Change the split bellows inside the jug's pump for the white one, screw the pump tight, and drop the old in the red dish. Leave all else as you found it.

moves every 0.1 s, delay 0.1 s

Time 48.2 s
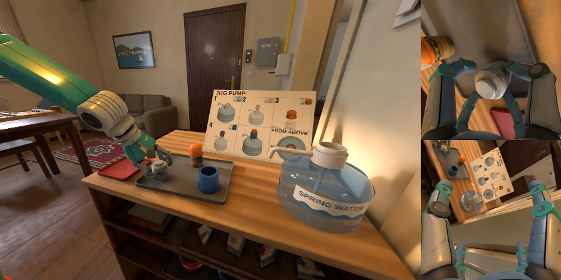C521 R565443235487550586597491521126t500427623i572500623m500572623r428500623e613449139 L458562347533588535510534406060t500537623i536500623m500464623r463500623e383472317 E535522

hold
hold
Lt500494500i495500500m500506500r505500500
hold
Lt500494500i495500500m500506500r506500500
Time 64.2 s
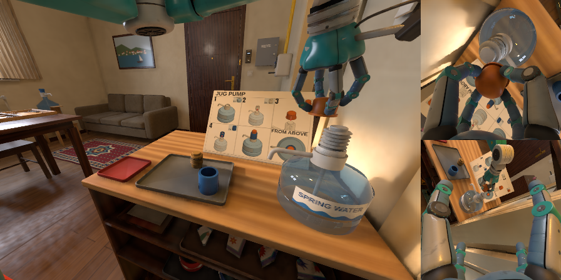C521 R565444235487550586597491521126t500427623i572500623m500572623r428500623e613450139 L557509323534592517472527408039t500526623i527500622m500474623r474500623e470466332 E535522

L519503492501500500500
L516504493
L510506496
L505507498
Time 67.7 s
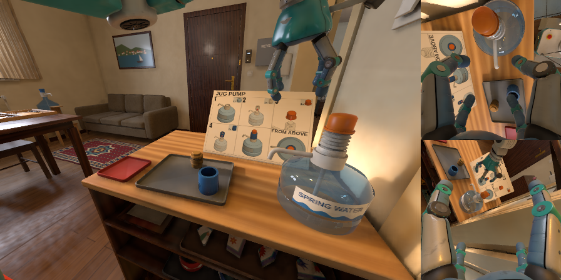C521 R565444235487550586597491521126t500427623i572500623m500572623r428500623e613450139 L536502325524596512543501410079t500547623i547500623m500454623r454500623e454463336 E535522

L452519512488459502500
L457529511489459502500
L461536510490458503500
L466541509491458503500
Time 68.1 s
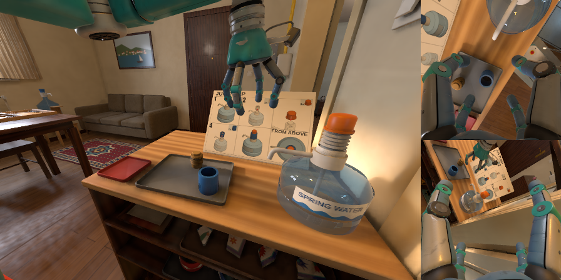C521 R565444235487550586597491521126t500427623i572500623m500572623r428500623e613450139 L519512330517598509583491445079t500547623i546500623m500454623r454500623e441466338 E535522

L471545507492458503500
L474547506493458504500e482518500
L477548506494458504500
L479547505495459504500
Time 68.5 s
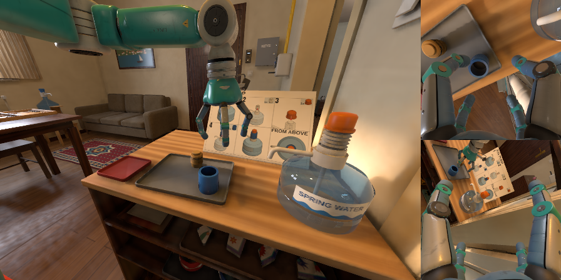C521 R565443235487550586597491521126t500427623i572500623m500572623r428500623e613449139 L505533333507600504599493514080t500547623i546500623m500454623r454500623e430475338 E535522

L480545505496461504500
L484535503497470504500
L489522502498480503500
L495509501500490501500
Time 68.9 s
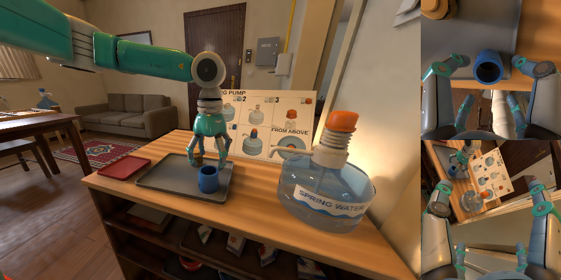C521 R565443235487550586597491521126t500427623i572500623m500572623r428500623e613449139 L498549335500600500583500556080t500547623i546500623m500454623r454500623e427483338 E535522

L498502500
L500499499500500500500
L500498499
L500500499t500496500i496500500m500504500r504500500
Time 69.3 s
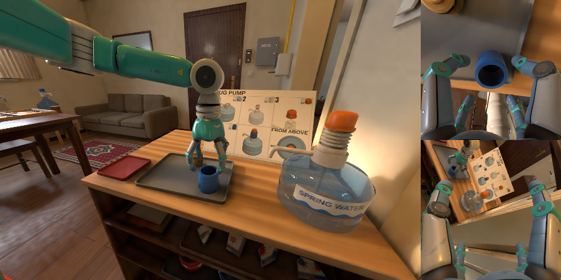C521 R565443235487550586597491521126t500427623i572500623m500572623r428500623e613449139 L498550335500600500581500558080t500547623i546500623m500454623r454500623e427484338 E535522

L500510499t500497500m500505500r505500500
L499521499t500493499i490500499m500511499r511500499
L499525499t500499500i498500500m500502500r502500500
L500522499t500494500i493500499m500506500r506500500
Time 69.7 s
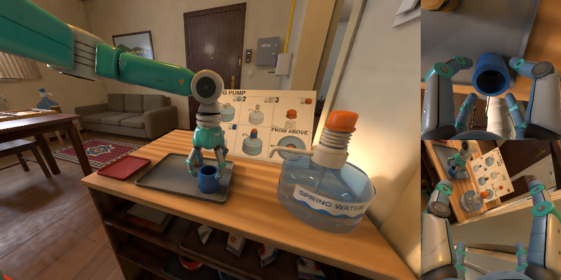C521 R565443235487550586597491521126t500427623i572500623m500572623r428500623e613449139 L498557335500600500581500558068t500542623i540500623m500461623r460500623e427486337 E535522

L500512499t500500501i502500500m500497500r497500500
Lr498500500
Lt500502500
Lm500498500
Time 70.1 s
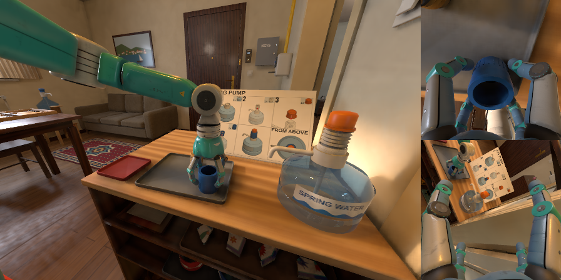C521 R565443235487550586597491521126t500427623i572500623m500572623r428500623e613449139 L498561335500600500581500558069t500541623i541500623m500459623r459500623e428490337 E535522

Lt500495499i496500500m500504500r504500500
Lt500495500i495500500
Lt500495500i495500500m500505500r505500500
Lt500495500i495500500m500505500r505500500
Lt500495500i495500500m500504500r504500500
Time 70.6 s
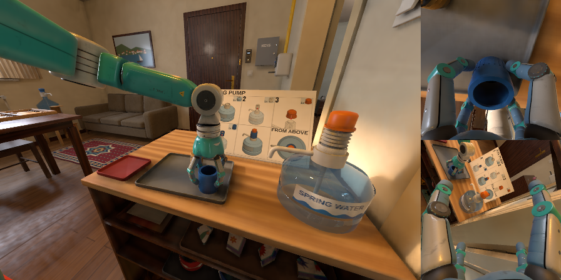C521 R565443235487550586597491521126t500427623i572500623m500572623r428500623e613449139 L498561335500600500581500558059t500536623i536500623m500463623r464500623e428490337 E535522

Lt500495500i495500500m500504500r505500500
Lt500498500i497500500r503500500
Lt500493498i489500497m500511498r511500498
L500497500t500487496i482500494m500519495r518500495
L500494500t500486495i479500493m500521493r521500493
L500490500
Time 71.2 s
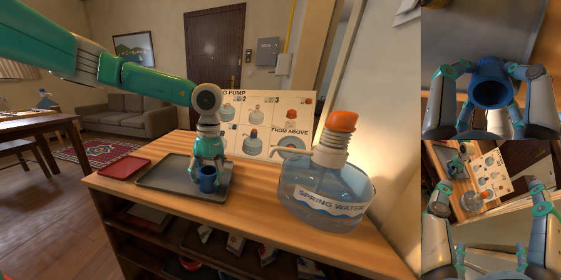C521 R565443235487550586597491521126t500427623i572500623m500572623r428500623e613449139 L498561335500600500581500558054t500533623i533500623m500465623r466500623e428489337 E535522

L500484500
L500481500
L500487499
hold
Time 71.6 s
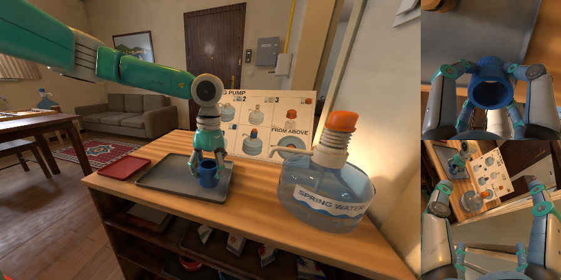C521 R565443235487550586597491521126t500427623i572500623m500572623r428500623e613449139 L498555335500600500581500558054t500533623i533500623m500466623r466500623e427487337 E535522

hold
L499498500
L500496500500499500500
L504486499500492500500
L510474497500483500500
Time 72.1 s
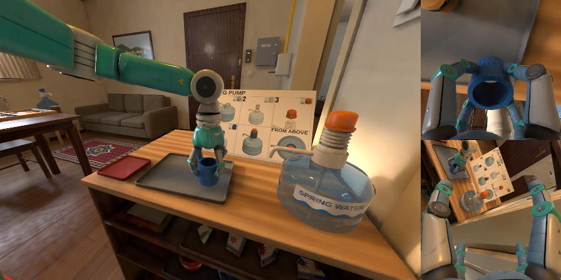C521 R565443235487550586597491521126t500427623i572500623m500572623r428500623e613449139 L498554335500600500580500560054t500533623i533500623m500466623r466500623e427486338 E535522

L515462496500476500500
L518454496500470500500
L519451496500468501500
L519450495500467501500
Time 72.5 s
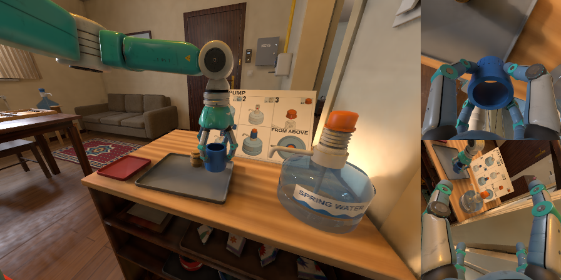C521 R565443235487550586597491521126t500427623i572500623m500572623r428500623e613449139 L505538333500600500552500585053t500533623i533500623m500466623r466500623e434479339 E535522

L520451495500467500500e520476501
L522452495500467500500e524474499
L526454494500467500500
L531457493501468500500
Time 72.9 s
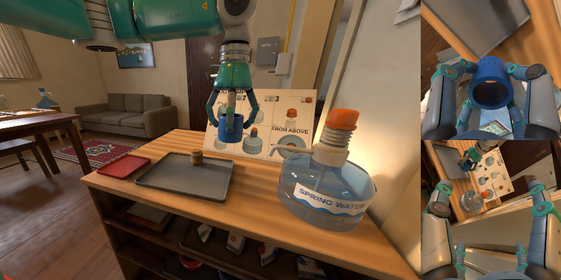C521 R565443235487550586597490521126t500427623i572500623m500572623r428500623e613449139 L514518331500600500506500600053t500533623i533500623m500466623r466500623e444469338 E535522

L535464492500468501500
L540466491500467500500
L543473490501467500500
L546479489501467500500
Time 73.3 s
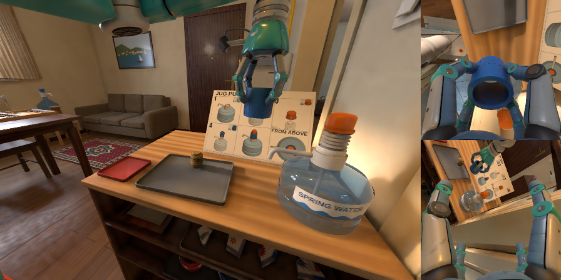C521 R565444235487550586597491521126t500427623i572500623m500572623r428500623e613449139 L530504328500600499459500591053t500533623i533500623m500466623r466500623e461462334 E535522

L548485488501468500500
L549491488501468500500
L549496489501468499500
L546499489501470499500
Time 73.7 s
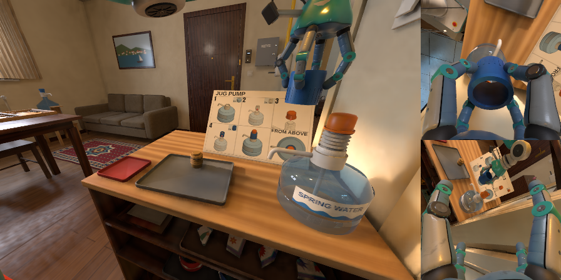C521 R565444235487550586597491521126t500427623i572500623m500572623r428500623e613449139 L551499323499600500421499562053t500533623i533500623m500466623r466500623e482458324 E535522

L535500491500477499500
L523499494500484499500
L511499498
L503498499501498500500
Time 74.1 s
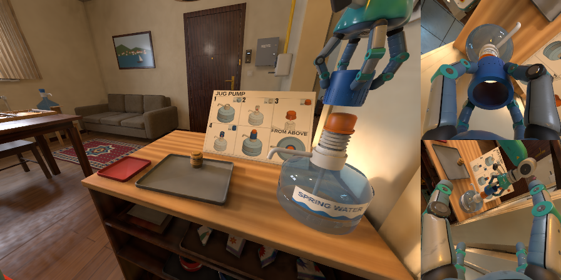C521 R565444235487550586597491521126t500427623i572500623m500572623r428500623e613449139 L564499320500600499406500535053t500533623i533500623m500466623r466500623e493458315 E535522

hold
hold
L500506499
L500514499
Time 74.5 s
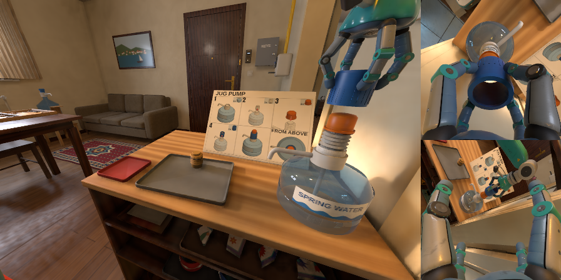C521 R565444235487550586597491521126t500427623i572500623m500572623r428500623e613449139 L565499320500600500406500535053t500533623i533500623m500466623r466500623e494459315 E535522

L500518499
L500518499
L499516499
L499512499
